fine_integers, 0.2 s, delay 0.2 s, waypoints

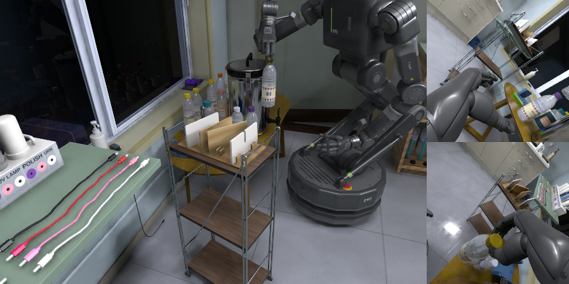R 407 -72 894, 1 1 -100, 51 86 1, 22, tips 15 28 124, 24 65 125, 6 64 125, -11 43 56, -22 41 51. L 219 110 520, 75 -66 1, -66 -76 -1, 96, tips 15 10 124, 21 -104 125, 4 -103 125, -12 -104 121, -28 -103 103. Base. Camera 1064 1139 1278, -25 -82 -51, -94 32 -6
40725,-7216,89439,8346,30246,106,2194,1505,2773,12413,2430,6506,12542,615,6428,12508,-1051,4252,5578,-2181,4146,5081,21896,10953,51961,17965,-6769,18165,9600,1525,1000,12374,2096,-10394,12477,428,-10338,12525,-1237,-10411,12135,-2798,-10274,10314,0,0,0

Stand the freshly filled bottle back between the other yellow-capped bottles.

45781,-7882,98439,9569,29897,107,678,1899,6013,11026,2088,4554,11779,605,4955,11835,-1012,4239,5581,-2123,4100,5172,21798,10970,51952,17980,-6781,18173,9600,1531,1048,12377,2088,-10415,12518,437,-10298,12533,-1243,-10421,12134,-2797,-10298,10344,-6,0,0
